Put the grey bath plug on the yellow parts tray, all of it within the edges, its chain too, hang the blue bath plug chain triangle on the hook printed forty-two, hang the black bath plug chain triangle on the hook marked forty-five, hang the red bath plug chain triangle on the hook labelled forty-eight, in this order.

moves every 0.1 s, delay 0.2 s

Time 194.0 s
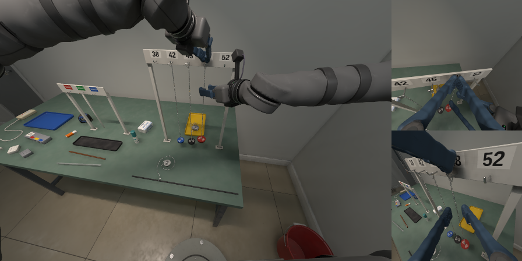C544 R509562372454538580587500550025e619524298 L510534375539556573588500453000e405514307

hold
hold
R499500500500499500474
hold
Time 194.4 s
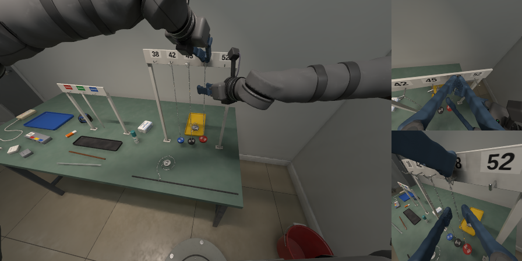C544 R508562374454538580587500550025e617523300 L510534375539556573588500453000e405514307

hold
hold
hold
hold
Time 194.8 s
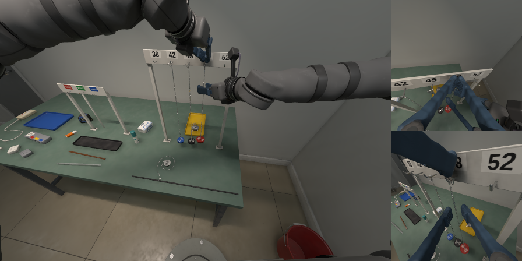C544 R507562374453538580586500550014e617524300 L510534375539556573588500453000e405514307

hold
hold
hold
hold
